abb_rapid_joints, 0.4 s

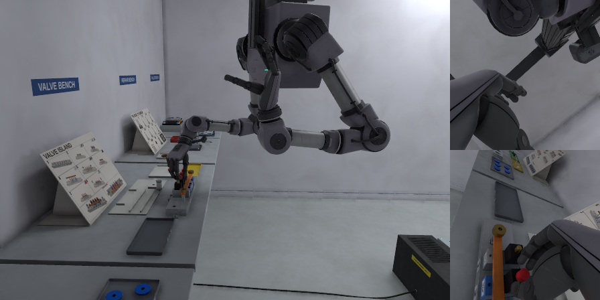R joints -18 12 117 38 -70 -39, 342 -231 106, -3 7 -100, 74 68 2, 26, tips 15 26 125, 22 67 126, 5 67 125, -11 40 62, -28 39 54. L joints -40 11 137 7 69 5, 244 277 573, 76 -17 62, 61 -13 -78, 96, tips 15 12 123, 26 -105 124, 5 -106 125, -16 -106 122, -40 -102 103. Torso joints 668. Base. Camera 519 1078 545, -27 -93 -24, -96 27 1
T_ROB_R: MoveAbsJ [-18.3,12.1,116.7,38.4,-69.6,-38.8], vmax, fine, tool0;
T_ROB_R: g_MoveTo 25.9;
T_ROB_R: Set_thumb [14.9,26.3,124.7];
T_ROB_R: Set_index [22.3,67.2,125.9];
T_ROB_R: Set_middle [5.0,67.2,125.4];
T_ROB_R: Set_ring [-11.4,40.5,61.6];
T_ROB_R: Set_little [-27.5,39.5,54.4];
T_ROB_L: MoveAbsJ [-40.1,11.4,137.4,7.4,68.9,4.6], vmax, fine, tool0;
T_ROB_L: g_MoveTo 96.0;
T_ROB_L: Set_thumb [15.0,12.0,123.1];
T_ROB_L: Set_index [25.9,-105.5,124.4];
T_ROB_L: Set_middle [5.0,-106.2,125.3];
T_ROB_L: Set_ring [-16.1,-106.3,121.7];
T_ROB_L: Set_little [-39.7,-102.1,103.2];
Set_torso [668.2];
Set_base [0.0,0.0,0.0];

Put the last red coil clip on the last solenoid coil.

T_ROB_R: MoveAbsJ [-18.7,13.8,119.9,38.8,-71.3,-35.9], vmax, fine, tool0;
T_ROB_R: g_MoveTo 25.3;
T_ROB_R: Set_index [22.5,67.3,125.9];
T_ROB_R: Set_middle [5.0,66.7,125.4];
T_ROB_R: Set_ring [-11.3,40.0,65.9];
T_ROB_R: Set_little [-27.4,38.0,59.5];
T_ROB_L: MoveAbsJ [-40.1,11.2,137.4,7.3,68.8,4.7], vmax, fine, tool0;
T_ROB_L: Set_thumb [15.0,11.9,123.1];
T_ROB_L: Set_index [25.9,-105.4,124.4];
Set_base [-0.1,0.0,0.0];
